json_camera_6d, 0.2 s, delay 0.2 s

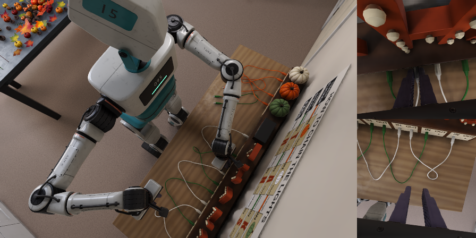R -92 323 845, 14 35 93, -57 79 -21, 26. L 245 228 1051, 30 46 84, -58 79 -23, 12. Base. Camera 1123, -9 -32 -94
{"right": {"position": [-0.092, 0.323, 0.845], "rotation": [0.809, 0.501, -0.308, -0.571, 0.793, -0.213], "gripper": 0.026}, "left": {"position": [0.245, 0.228, 1.051], "rotation": [0.762, 0.415, -0.498, -0.576, 0.786, -0.226], "gripper": 0.012}, "base": [0.000, 0.000, 0.000]}

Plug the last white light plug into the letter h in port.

{"right": {"position": [-0.092, 0.322, 0.845], "rotation": [0.809, 0.500, -0.308, -0.571, 0.792, -0.214], "gripper": 0.026}, "left": {"position": [0.244, 0.227, 1.052], "rotation": [0.764, 0.420, -0.489, -0.575, 0.788, -0.221], "gripper": 0.026}, "base": [0.000, 0.000, 0.000]}
